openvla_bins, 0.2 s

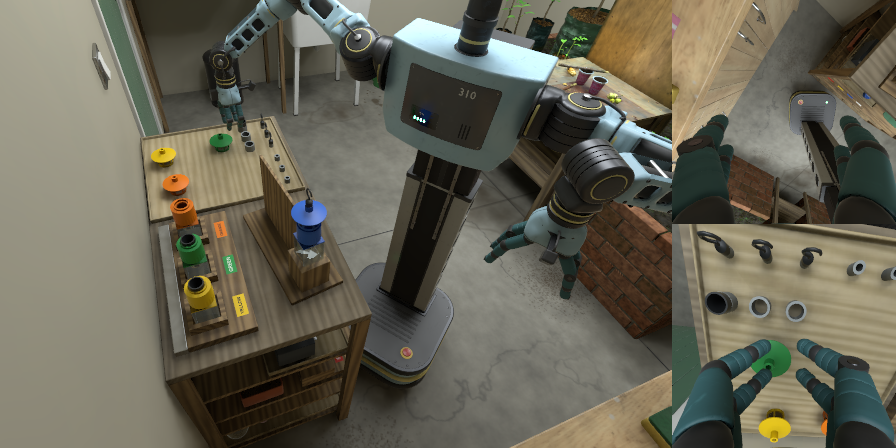R -344 -339 1332, -5 68 73, 48 66 -58, 26, tips 18 -21 131, 19 21 131, -19 21 131, -19 -22 131. L 343 76 709, -5 67 74, -84 -43 33, 112, tips 19 66 131, 19 -66 131, -19 -66 131, -19 66 131. Base. Camera 1708, 5 -67 -74

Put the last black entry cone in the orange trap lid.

128 110 159 128 128 128 59 128 128 128 128 128 128 128 128 128 128 128 128 128 128 128 128 128 128 255 128 128 128 128 128 128 128 128 128 128 128 128 128 128 128
